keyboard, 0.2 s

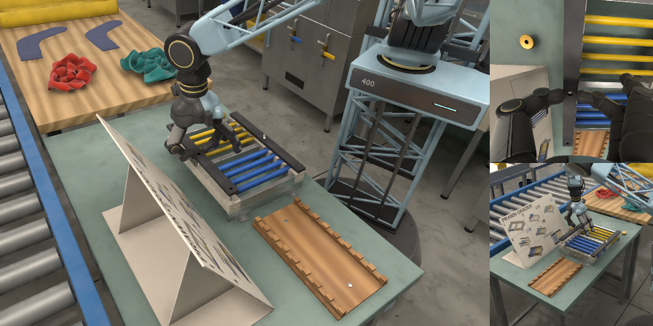R -84 556 712, 3 100 3, 82 -4 57, 18, tips 0 -23 158, 30 95 176, 0 18 161, -30 94 176. Base. Camera 1415, 3 63 77, 100 -5 0

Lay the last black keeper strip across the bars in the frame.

> f3 x15
